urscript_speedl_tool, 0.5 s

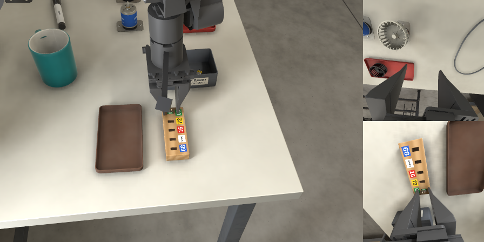R -2 532 446, 3 100 0, -99 3 -13, 23. L -76 445 936, 7 100 0, -3 0 100, 75. Camera 562, 3 79 62, 100 -4 0

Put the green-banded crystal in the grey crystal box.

speedl(in_tool([0.000, 0.001, 0.000, 0.00, 0.00, 0.00]), a=5) # right
rq_move(207) # right
speedl(in_tool([0.000, 0.000, 0.000, 0.00, 0.00, 0.00]), a=5) # left
rq_move(0) # left
